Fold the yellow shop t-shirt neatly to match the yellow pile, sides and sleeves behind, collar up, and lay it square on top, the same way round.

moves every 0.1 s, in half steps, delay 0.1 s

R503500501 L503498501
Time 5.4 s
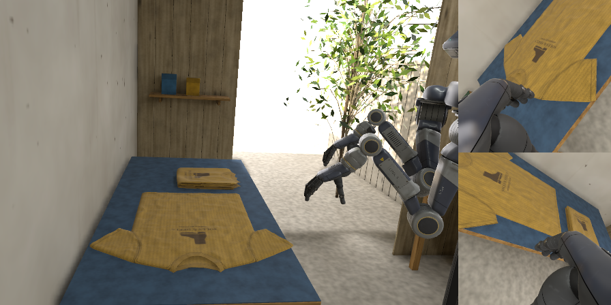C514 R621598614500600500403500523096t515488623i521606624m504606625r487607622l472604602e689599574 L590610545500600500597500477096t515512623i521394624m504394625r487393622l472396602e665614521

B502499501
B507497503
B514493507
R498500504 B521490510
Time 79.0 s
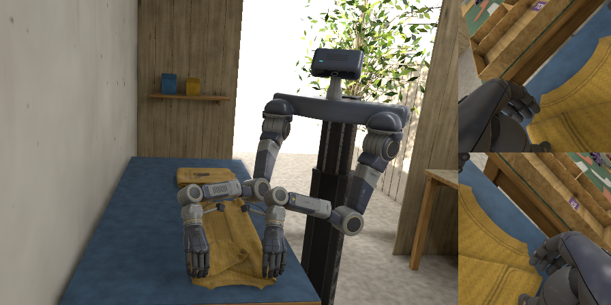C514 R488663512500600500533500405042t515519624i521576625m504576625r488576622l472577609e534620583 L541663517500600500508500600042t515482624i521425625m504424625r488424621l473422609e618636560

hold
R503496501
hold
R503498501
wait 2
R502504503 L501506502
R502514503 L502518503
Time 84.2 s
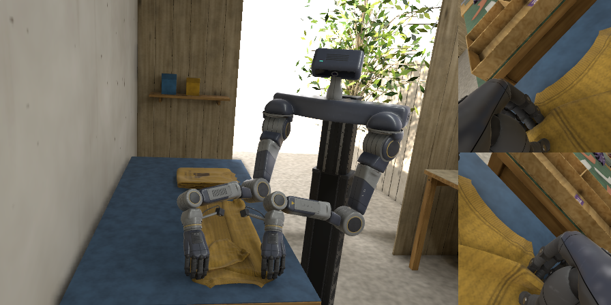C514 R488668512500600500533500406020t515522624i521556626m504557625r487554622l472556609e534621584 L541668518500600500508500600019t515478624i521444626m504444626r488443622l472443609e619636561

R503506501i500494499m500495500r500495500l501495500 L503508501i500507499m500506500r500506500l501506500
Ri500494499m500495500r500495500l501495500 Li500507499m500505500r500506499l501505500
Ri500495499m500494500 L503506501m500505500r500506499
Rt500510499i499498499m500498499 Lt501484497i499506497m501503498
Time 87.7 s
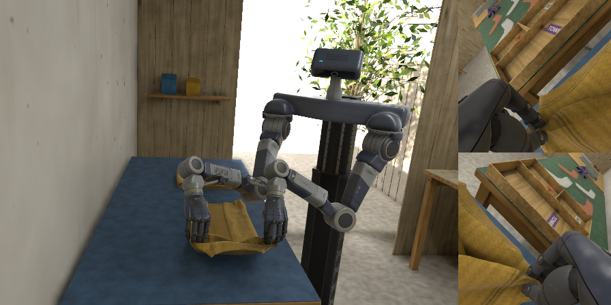C514 R487639517501600494532494406000t516534624i521547624m504544624r487547622l473549609e533619582 L541639522500600494509506599000t516467624i521453625m508453626r488453621l473451610e610632558

R500440514494500499500e496484486 L500442514494500499500
R500442514493500500500 L500442514493500500500
R501442513493500500500 L501442513492500498500e468482513
R501442513494500499500 L501440513494500499500e462484541
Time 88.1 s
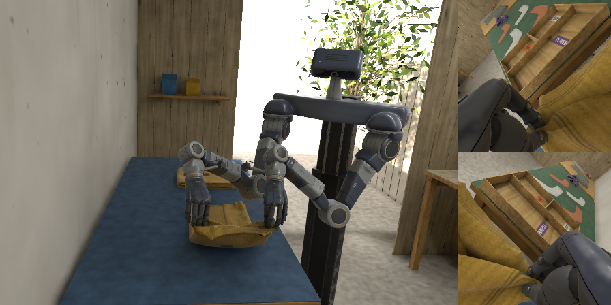C514 R487626520501599488532489406000t516534624i521547624m504544624r487547622l473549609e532616580 L540626525501599489509511599000t516467624i521453625m508453626r488453621l473451610e603628557

R500440514494500499500 L500442514494500499500e462482552
R501440516494500499500 L501444516493500500500e464480548
R500442514494500499500 L502442515493500500500e466478543
R501442513493500500500 L501442513492500498500e465474539
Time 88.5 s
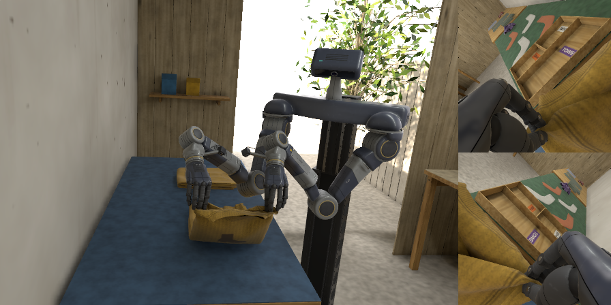C514 R486613523502599484532484407000t516534624i521547624m504544624r487547622l473549609e530612577 L540613528502599485509515598000t516467624i521453625m508453626r488453621l473451610e595624567

R501440513493500500500 L501442513492500498500e467470535
R501442513494500499500 L501442513493500500500e470470531
R502442515494500499500e476480499 L501442513493498500500e470468528
R501440516493500500500e453492520 L502442515492498498500e471466525
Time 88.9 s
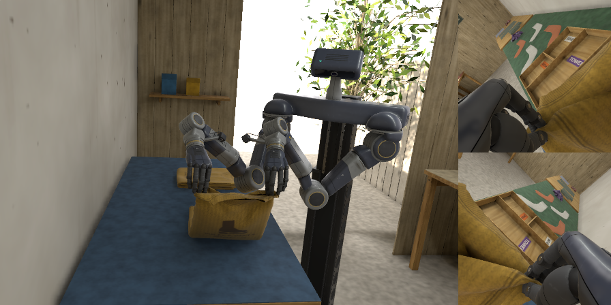C514 R486600525503598479532479408000t516534624i521547624m504544624r487547622l473549609e527606574 L540600531503598479509521597000t516467624i521453625m508453626r488453621l473451610e588618575

R500440514492500498500e442496532 L501442516492500498500e476466525
R501444516492500498500e446492531 L501442516493500500500e477464531
R502444515492500498500e454488524 L501442516493500500500e480462539
R503450512493500500500e462484519 L503450512493500500500e481466538
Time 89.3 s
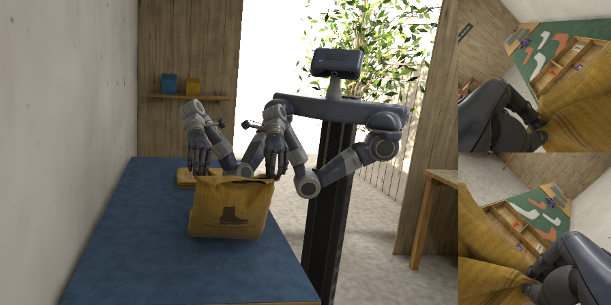C514 R485587528503596473532474409000t516534624i521547624m504544624r487547622l473549609e516604580 L539587534504596474508526596000t516467624i521453625m508453626r488453621l473451610e582610582

R502456511494500499500e471484514 L504458510494500499500e487472532
R503468508496500498500e478486509 L503468508e491476523
R502478506497500499500e485490507 L502478506497500499500e495484515
R502488503 Le498494508
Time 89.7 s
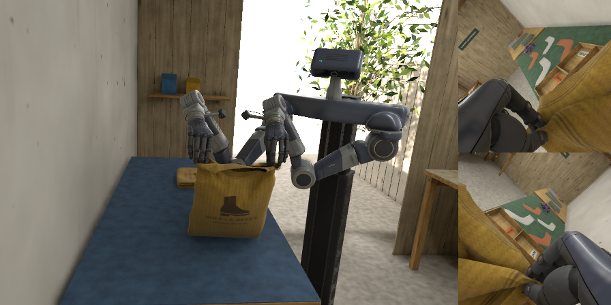C514 R485579530504595470532470410000t516534624i521547625m504544624r487547622l473549609e509601583 L539578536504595470509529595000t516467624i521453625m508453626r488453621l473451610e579603589

L504496502498500501500
hold
hold
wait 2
L506500501
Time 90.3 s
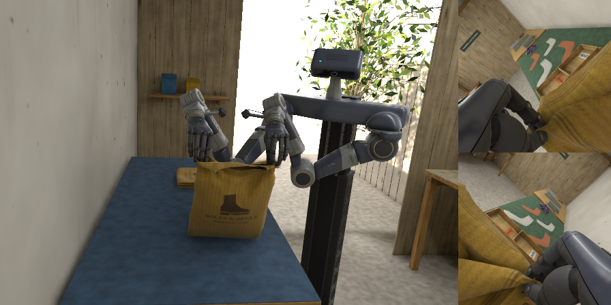C514 R485578531504595469532470410000t516534624i521547625m504544624r487547622l473549609e509601583 L539578536504595469509530595000t516467624i521453625m508453626r488453621l473451610e579602590

hold
hold
L504498500
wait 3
R503496501 L503496501
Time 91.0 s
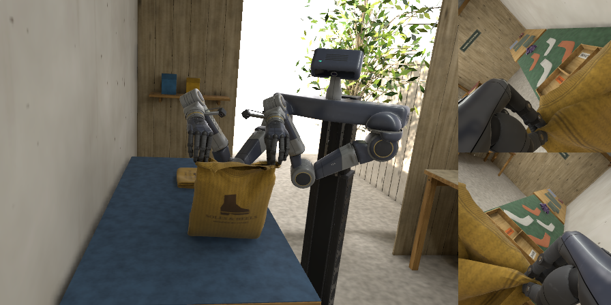C514 R485578531504595469532470410000t516534624i521547625m504544624r487547622l473549609e509601583 L539578536504595469509530595000t516467624i521453625m508453626r488453621l473451610e579602590

R503488501e498490501 L504490502e499490498
R503478501e500480500 L506480501e499480498
R504470502e501472502 L504470500e502470499
R506462501e501464502 L504462500e500462500
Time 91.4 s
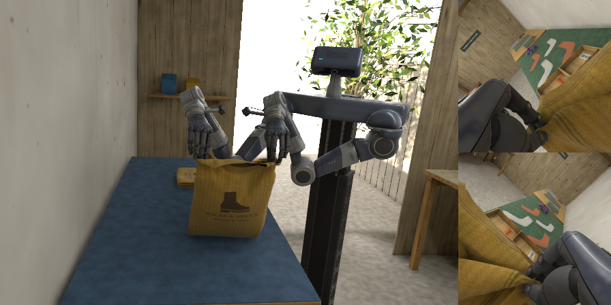C514 R485575530504595469532470410000t516534624i521547625m504544624r487547622l473549609e508598583 L539575536504595469509530595000t516467624i521453625m508453626r488453621l473451610e579600590

R503454501e497456499 L504456502e499456498
R503446501e496450498 L504448502e494452499
R503448501e496452498 L503450501e494452499
R503456501e498458501 L503456501e498458497
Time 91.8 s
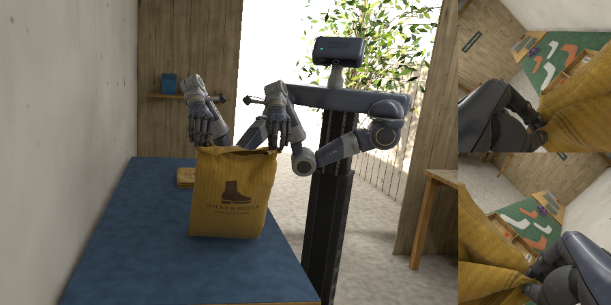C514 R485564530504595469532470410000t516535624i521547625m504544624r487547622l473549609e508589583 L539564536504595469509530595000t516467624i521453625m508453626r488453621l473451610e578591590

R504460502e501462502 L504460500e501460497
R504458502e501460502 L504460500e500460500
R504458500e500460500 L504458502e499458498
R504456500e500458500 L504456502e499458498
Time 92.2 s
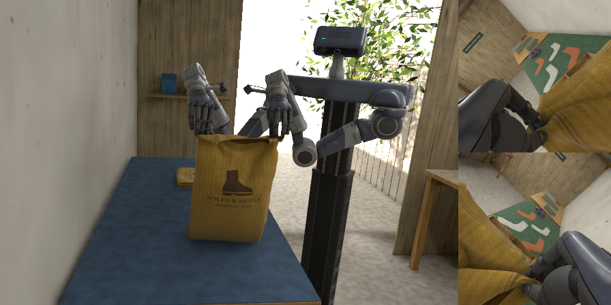C514 R485555531504595469532470410000t516535624i522547625m504544624r487547622l473549609e508579583 L539555536504595469509530595000t516467624i521453625m508453626r488453621l473451610e578581590

R503454501e500458500 L504456500e499456498
R504458502e500460500 L504460500e500458500
R504460502e500460500 L504458502e499460498
R503460501e500462500 L504460502e499460498
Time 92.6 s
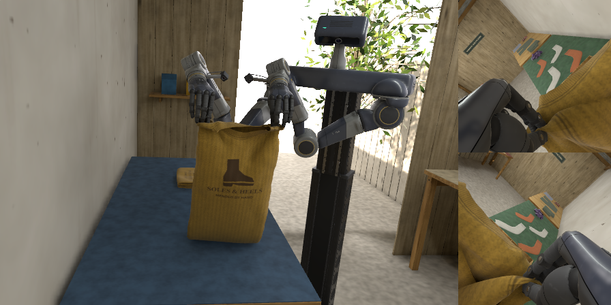C514 R485546531504595469532470410000t516535624i522547625m504544624r487547622l473549609e508570583 L539546536504595469509530595000t516467624i521453625m508453626r488453621l473451610e578572590

R503458501e498460501 L504460500e499460498
R506460501e499462503 L504462500e501462497
R506458501e500460500 L504458502e499458498
R503458501e500460500 L504458502e499458498
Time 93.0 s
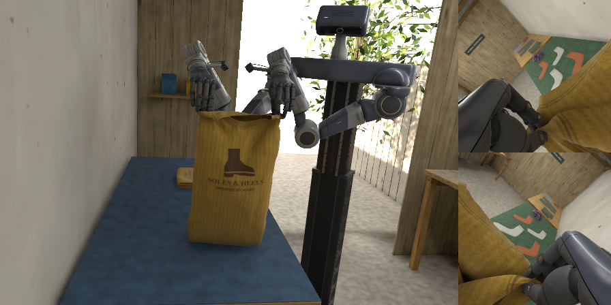C514 R485537531504595469532470410000t516535624i522547625m504544624r487547622l473549609e508561583 L539537536504595469509530595000t516467624i521453625m508453626r488453621l473451610e578563590

R503456501e500458500 L506458501e499458498
R504458502e500460500 L504460500e500460500
R504458502e500460500 L504460500e499460498
R504460500e498460501 L504458502e499458498
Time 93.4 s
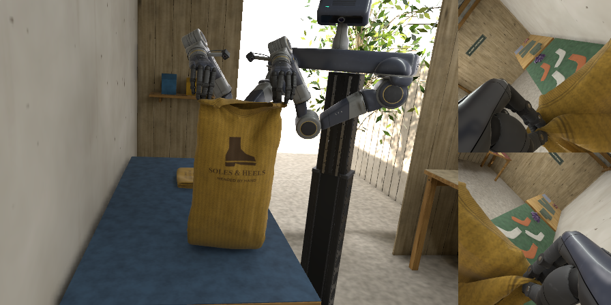C514 R485528531504595469532470410000t516535624i522547625m504544624r487547622l473549609e508552583 L539528536504595469509530595000t516467624i521453625m508453626r488453621l473451610e578554590

R504460500e501462502 L504460502e499460498
R504466502e502466503 L506466501e502466499
R504476502e502474503 L506476501e504474500
R503486501e501486502 L504486502e502484499
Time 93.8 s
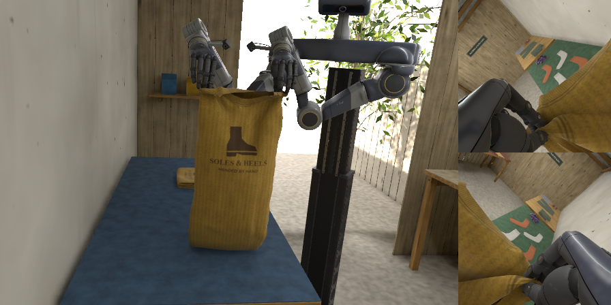C514 R485520531504595469532470410000t516535624i522547625m504544624r487547622l473549609e508544583 L539520536504595469509530595000t516467624i521453625m508453626r488453621l473451610e578546590

hold
hold
hold
R506496501
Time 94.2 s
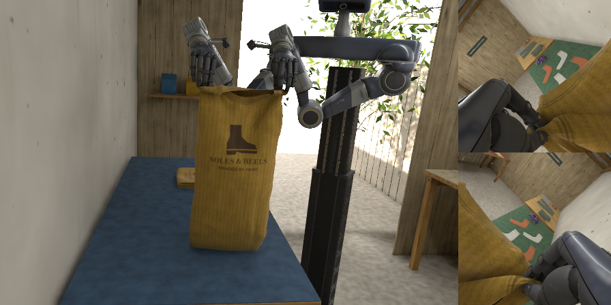C514 R485519530504595469532470410000t516535624i522547625m504544624r487547622l473549609e509542583 L539519536504595469509530595000t516467624i521453625m508453626r488453621l473451609e579544590

hold
hold
hold
L504498500
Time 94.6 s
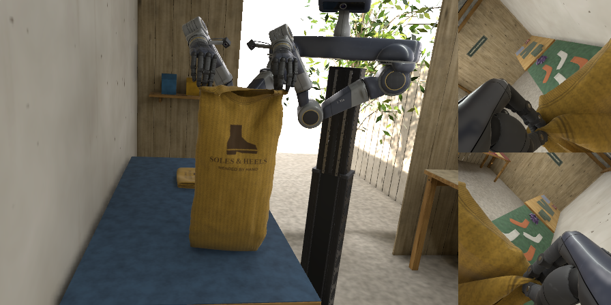C514 R485519530504595469532470410000t516535624i522547625m504544624r487547622l473549609e509542583 L539519536504595469509530595000t516467624i521453625m508453626r488453621l473451610e579544590

hold
hold
hold
hold
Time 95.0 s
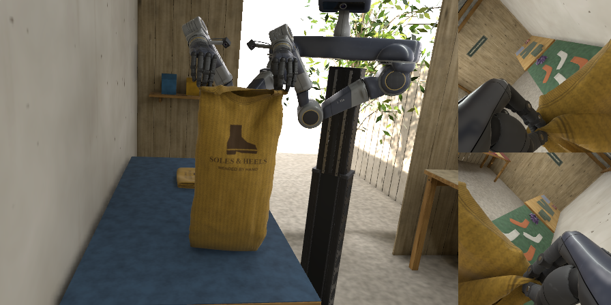C514 R485519530504595469532470410000t516535624i522547625m504544624r487547622l473549609e509542583 L539519536504595469509530595000t516467624i521453625m508453626r488453621l473451610e579544590

hold
hold
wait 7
R504496502
R504490502498500501500 L504492502
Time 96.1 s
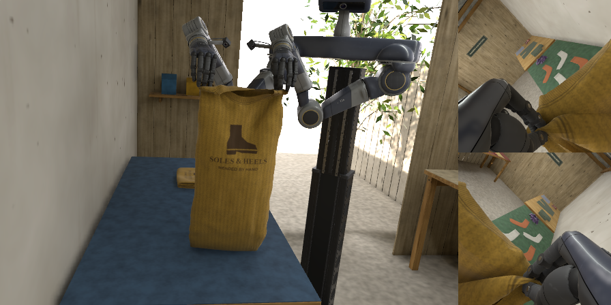C514 R485519530504595469532470410000t516535624i522547625m504544624r487547622l473549609e509542583 L539519536504595469509530595000t516467624i521453625m508453626r488453621l473451610e579544590

R504484502496498500500e488494507 L504484502497500499500e496488512
R504476502496498500500e481492514 L504476502496500500500e496482524
R504470502496500500500e479490516 L504472502494500502500e497478525
R505466504493500500500e477488517 L504468502493500500500e497476525
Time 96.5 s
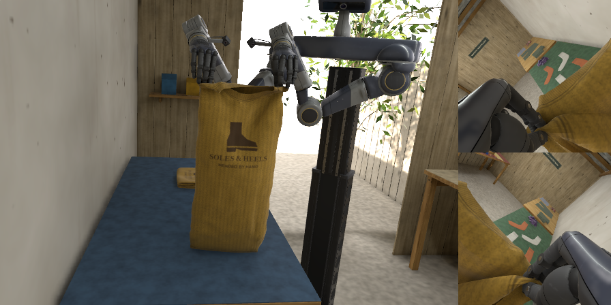C514 R485516530504594467533468411000t516535624i522547625m504544624r487547622l473549609e506541585 L539516536504595468509532594000t516467624i521453625m508453626r488453621l473451610e578541593

R507466503493500500500e477488517 L504464502493502500500e495474527
R509466504494502499500e479488516 L506466501493502500500e497474525
R509468504494504499500e480490517 L508470497494502499500e499476524
R513472506494506499500e481494519 L512472493496506500500e501478523
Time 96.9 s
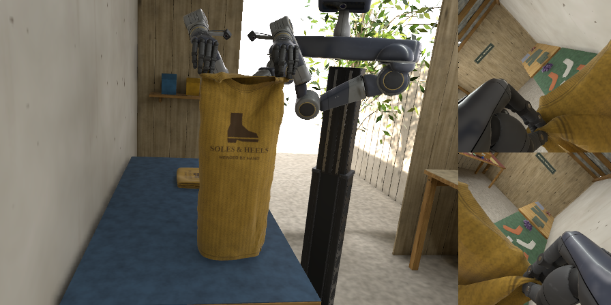C514 R486509531504593463532464412000t516535624i522547625m504544624r487547622l473549609e502538588 L539509536504593463510537593000t516467624i521453625m508453626r488453621l473451610e578536599

R515472509496510500500e482496521 L516474488496510500500e499486513
R518472510496514500500e485498521 L521474484496514500500
R522476512496516500500e487500520 L523476481496516500500
R524480511497516499500e484500524 L525480480496518500500
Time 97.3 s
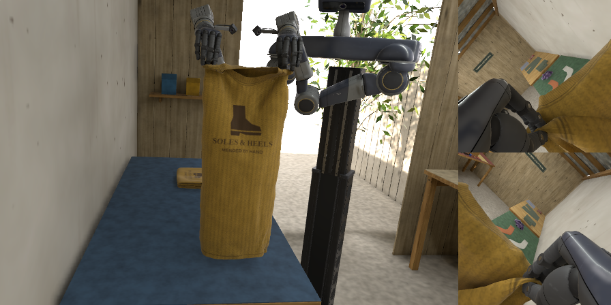C514 R488503532502591459525460412000t516535624i522547625m504544624r487547622l473549609e498537593 L541503533502592460517539590000t516467624i521453625m508453626r488453621l473451610e578533603

R525482510497516499500e484498524 L524482478497518499500
R526484507498518501500e487498517 L524486478498516501500
R525490506500516500500e491498513 L524490478498516501500
R527494505500514500500e494498509 L523494476500514500500
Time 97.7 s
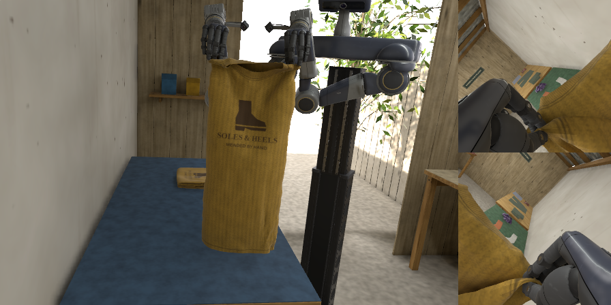C514 R492499534496591458513459410000t516535624i522547625m504544624r487547622l473549609e495537597 L545500528496591458528541587000t516467624i521453625m508453626r488453621l473451610e577532602

R525496503500514500500e495498508 L523496476500514500500
R527496502500514500500e494496506 L524496478500514500500
R529494501500514500500e493492507 L524496478500514500500
R529496501500514500500e493490504 L523496476500514500500
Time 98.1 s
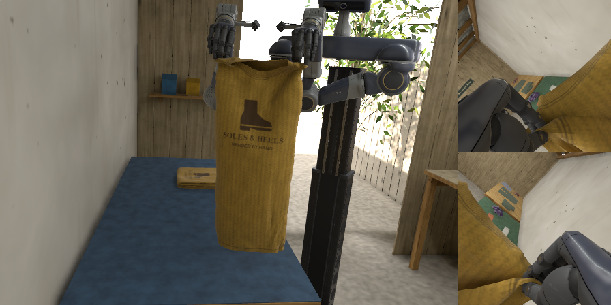C514 R497499535491591459503459409000t516535624i522547625m504544624r487547622l473549609e493536599 L550499523491591459538541583000t516467624i521453625m508453626r488453621l473451609e576530601

R532496501500514500500e493488504 L523496476500514500500
R532496499500514500500e490482506 L524496475500514500500
R532496499500514500500e486476511 L525496472501514502500
R534496498502514499500e485470510 L525498472503514501500
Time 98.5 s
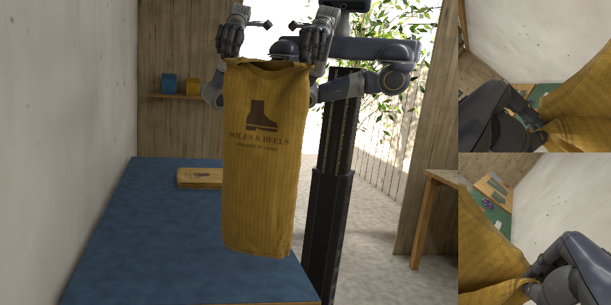C514 R503498534487591460493459409000t516535624i522547625m504544624r487547622l473549609e491533600 L554498517487591460547541578000t516467624i521453625m508453626r488453621l473451610e574526598

R536496496502514499500e487462506 L525498472502514499500
R537496495502514499500e485460507 L525498472502514499500
R537498495502514499500e489456502 L526496470502514499500
R539498494503514501500e490452499 L526496470502514499500
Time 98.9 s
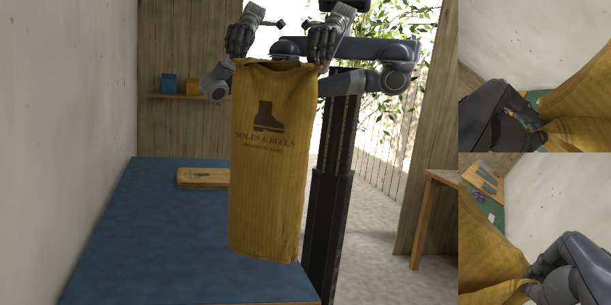C514 R510498534483591463482460410000t516535624i522547625m504544624r487547622l473549609e488525602 L558498510483592463556539573000t516467624i521453625m508453626r488453621l473451610e571520593

R538498493503514498500e494450494 L526498470502514499500
R536498494503512498500e500456488 L525498472502512499500
R532498494502510499500e503460489 L523498476503510501500
R524496497502508499500e500472493 L517498482503508501500
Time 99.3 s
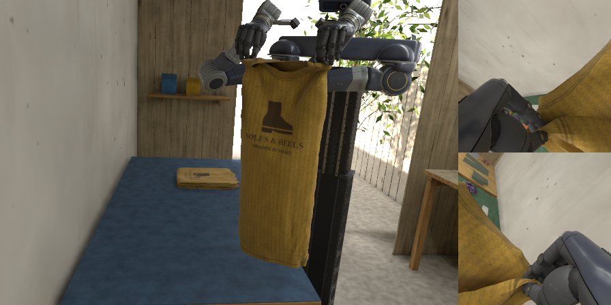C514 R517498532480592467473462412000t516535624i522547625m504544624r487547622l473549609e487514601 L563498504481592467564538567000t516467624i521453625m508453626r488453621l473451610e569512586

R516496499e501478497 L512498490502506499500
R510498501500502500500e502486499
hold
hold
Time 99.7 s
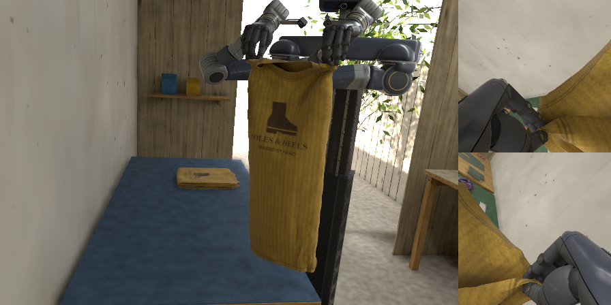C514 R521498531479593468469463413000t516535624i522547625m504544624r487547622l473549609e487509600 L565498501479593469567537565000t516467624i521453625m508453626r488453621l473451610e568509582

hold
L504500500
hold
hold
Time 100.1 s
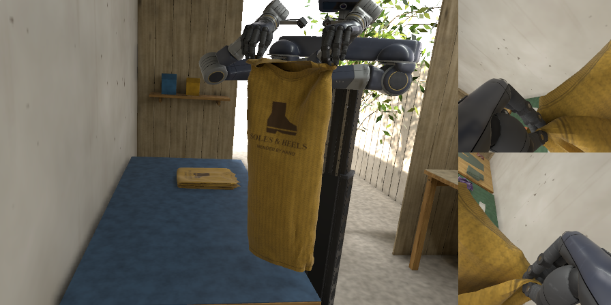C514 R520498531480593468469463413000t516535624i522547625m504544624r487547622l473549609e487509600 L565498501479593469567537565000t516467624i521453625m508453626r488453621l473451610e568509582

hold
hold
L504498502
hold
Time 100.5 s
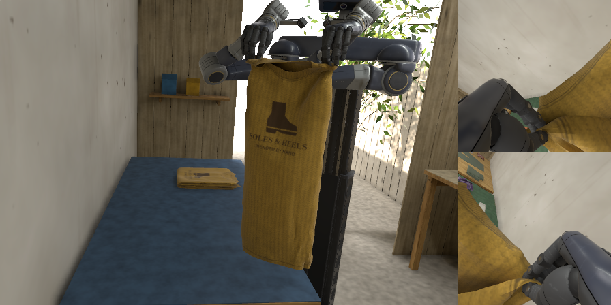C514 R520498531479593468469463413000t516535624i522547625m504544624r487547622l473549609e487509600 L565498501479593469567537565000t516467624i521453625m508453626r488453621l473451610e568509582

hold
hold
hold
hold
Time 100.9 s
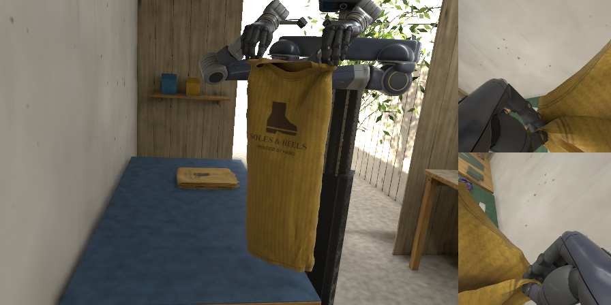C514 R520498531479593468469463413000t516535624i522547625m504544624r487547622l473549609e487509600 L565498501479593469567537565000t516467624i521453625m508453626r488453621l473451610e568509582

hold
hold
hold
hold
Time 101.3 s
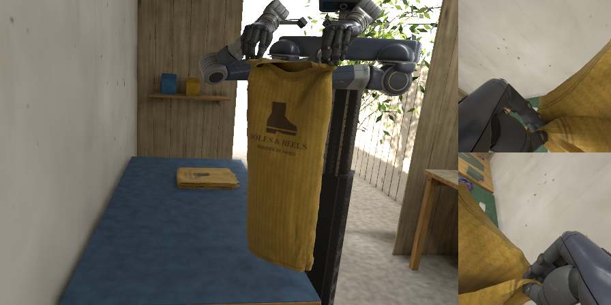C514 R520498531480593468469463413000t516535624i522547625m504544624r487547622l473549609e487509600 L565498501479593469567537565000t516467624i521453625m508453626r488453621l473451610e568509582

hold
hold
hold
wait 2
B497497497
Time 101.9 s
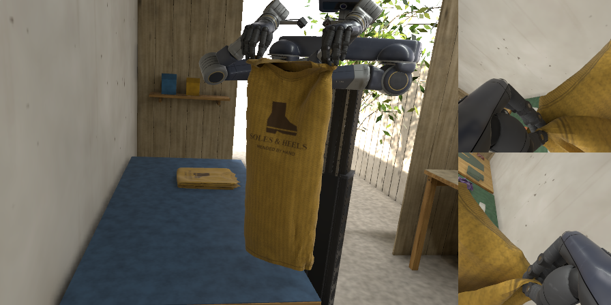C514 R520498531479593468469463413000t516535624i522547625m504544624r487547622l473549609e487509600 L565498501479593469567537565000t516467624i521453625m508453626r488453621l473451610e568509582

B493492492
B488487486
R500496512500500500500 B483483481
B479478476
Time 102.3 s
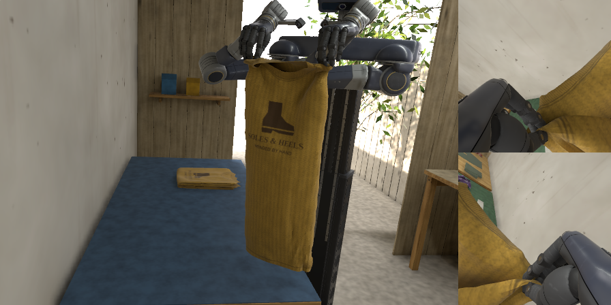C514 R518498536479593469467463413000t516535624i522547625m504544624r487547622l473549609e485509607 L562498504478593470568537564000t516467624i521453625m508453626r488453621l473451610e566509587

B475473472
B470469467
B466466463
B463463459
